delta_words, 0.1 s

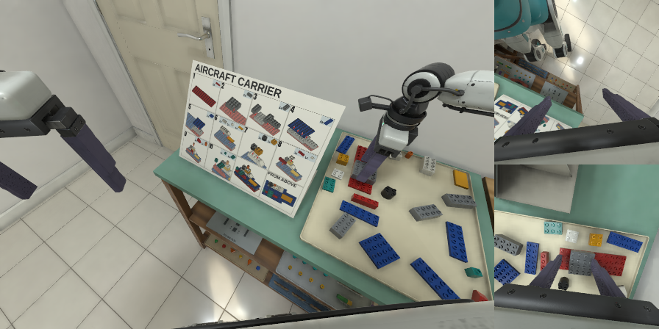R 344 446 359, 0 100 1, 49 -1 87, 72. L -274 255 169, 0 100 0, -100 0 -9, 128. Base. Camera 498, 0 77 64, 100 0 0

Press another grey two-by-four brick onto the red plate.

R right 1 up 10 near 41 cw 4 L right 0 B500500500
